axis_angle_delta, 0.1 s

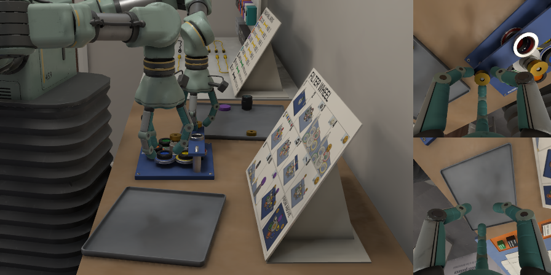R 457 -301 158, 0 0 -100, 69 -73 0, 46, tips 0 -31 146, 27 16 147, -27 15 146. L 446 105 79, 0 0 -100, 0 -100 0, 35, tips 0 26 146, 21 -13 146, -22 -12 146. Base. Camera 753 -1381 573, -17 93 -33, 98 19 1

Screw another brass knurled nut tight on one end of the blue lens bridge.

right position: 0.0 0.0 0.0; thumb: 0.0 0.1 0.0; index: 0.0 0.0 0.0; middle: 0.0 0.0 0.0
left position: 0.0 0.0 0.0; rotation: 0.02 -0.15 -0.99 0.1; gripper: 3.1; thumb: 0.0 -0.4 0.0; index: -0.3 0.3 0.0; middle: 0.3 0.2 0.0
base: 0.0 0.0 0.0
